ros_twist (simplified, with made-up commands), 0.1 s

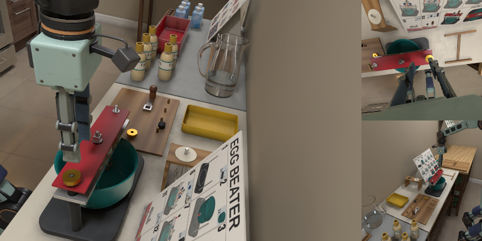R 500 -103 1046, 0 0 -100, 10 -99 0, 44. Base. Camera 672 -449 1380, -3 81 -59, 98 15 15

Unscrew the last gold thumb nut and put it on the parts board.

twist: {linear: {x: -0.005, y: -0.077, z: -0.049}, angular: {x: -0.01, y: 0.04, z: -0.84}}
gripper: {position: 0.044}
cmd_vel: {linear: {x: 0.000, y: 0.000}, angular: {z: 0.00}}
